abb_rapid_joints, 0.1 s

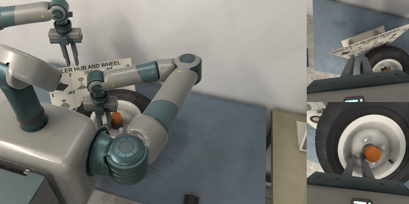R joints 90 15 -98 131 -95 84 -78, 375 -2 161, 0 0 -100, 26 -97 0, 25. L joints 105 44 -91 110 -77 95 -94, 560 220 323, 0 0 -100, 34 -94 0, 27. Torso joints 745. Base. Camera -279 -412 1086, 67 20 -72, 29 -96 1
T_ROB_R: MoveAbsJ [90.4,14.6,-97.7,131.5,-95.1,84.2,-77.6], vmax, fine, tool0;
T_ROB_R: g_MoveTo 25.1;
T_ROB_L: MoveAbsJ [105.0,43.8,-90.9,109.6,-77.0,95.3,-93.6], vmax, fine, tool0;
T_ROB_L: g_MoveTo 26.6;
Set_torso [745.3];
Set_base [0.0,0.0,0.0];

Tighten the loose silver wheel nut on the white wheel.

T_ROB_R: MoveAbsJ [90.3,14.5,-97.8,131.4,-95.1,84.2,-77.6], vmax, fine, tool0;
Set_base [-0.2,0.0,0.0];
